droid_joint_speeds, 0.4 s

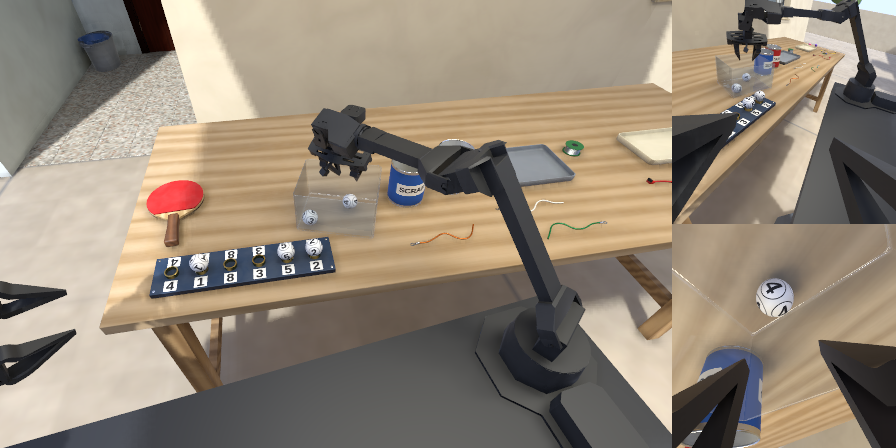R joints 31 40 56 -26 82 82, 573 -264 118, 26 -35 -90, 74 67 -5, 50. L joints 21 -51 152 78 49 85, 216 250 262, 31 -91 -28, -95 -30 -7, 66. Camera -129 -23 689, 67 -20 -71, -29 -96 0

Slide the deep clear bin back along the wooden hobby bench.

[0.01, -0.71, 0.87, -0.12, -0.45, -0.24, 0.24, 0.00, 0.00, 0.00, 0.00, 0.00, 0.00, 0.00]
